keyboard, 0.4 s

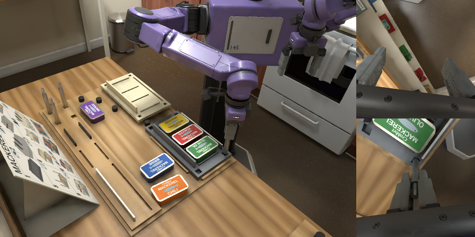R 185 634 646, 0 100 0, 8 0 100, 15. L 403 499 805, 0 100 0, 100 0 4, 94. Base. Camera 757, 3 67 74, 100 -4 0

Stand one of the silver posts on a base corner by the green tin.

R> a1 f5 x15
